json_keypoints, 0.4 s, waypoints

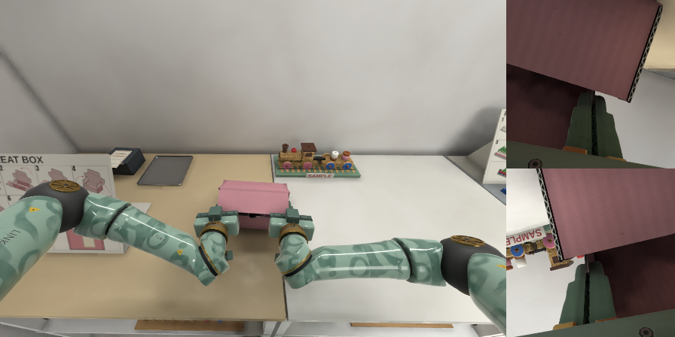R 524 -81 879, 95 -1 -30, 2 100 4, 2. L 522 119 880, 96 5 -29, -8 99 -8, 2. Base. Head 3 41. Camera 165 5 1344, 75 4 -66, 5 -100 0
{"right": {"points": [409.3, -80.3, 915.2, 523.5, -92.1, 878.8, 524.0, -70.4, 879.7]}, "left": {"points": [407.0, 112.3, 914.6, 520.9, 129.4, 879.1, 522.6, 107.8, 880.8]}, "base": [0.0, 0.0, 0.000], "head": [0.052, 0.722]}

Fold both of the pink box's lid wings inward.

{"right": {"points": [408.2, -88.2, 914.5, 522.8, -94.8, 878.1, 522.0, -74.8, 877.6]}, "left": {"points": [406.2, 120.0, 914.3, 520.7, 139.9, 879.4, 521.3, 104.1, 879.5]}}
